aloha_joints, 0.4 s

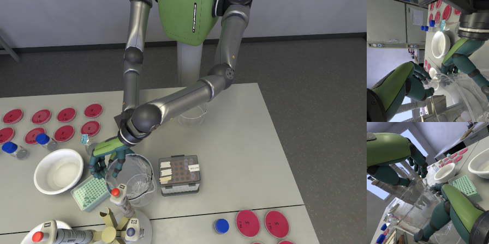R joints 53 -11 -37 41 -24 -13 130, 804 135 132, 49 85 -18, 87 -50 1, 96, tips 15 -23 117, 22 113 120, 4 113 121, -12 112 119, -28 105 102. L joints 75 12 -47 47 62 -53 -71, 830 100 209, 66 16 -74, -23 97 0, 16, tips 15 -31 124, 21 -63 125, 4 -61 125, -12 -62 122, -28 -64 109. Camera 891 366 783, -47 -21 -86, -42 91 1
[1.309, 0.208, -0.815, 0.813, 1.080, -0.933, -1.234, 0.17, 0.015, -0.031, 0.124, 0.021, -0.063, 0.125, 0.004, -0.061, 0.125, -0.012, -0.062, 0.122, -0.028, -0.064, 0.109, 0.920, -0.188, -0.638, 0.713, -0.416, -0.219, 2.277, 1.00, 0.015, -0.023, 0.117, 0.022, 0.113, 0.120, 0.004, 0.113, 0.121, -0.012, 0.112, 0.119, -0.028, 0.105, 0.102]

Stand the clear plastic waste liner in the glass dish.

[1.310, 0.208, -0.815, 0.812, 1.080, -0.934, -1.235, 0.03, 0.015, -0.038, 0.124, 0.021, -0.056, 0.125, 0.004, -0.053, 0.125, -0.012, -0.053, 0.122, -0.028, -0.055, 0.109, 0.920, -0.189, -0.638, 0.712, -0.416, -0.218, 2.277, 1.00, 0.015, -0.022, 0.117, 0.021, 0.108, 0.121, 0.004, 0.112, 0.121, -0.013, 0.112, 0.119, -0.028, 0.105, 0.102]
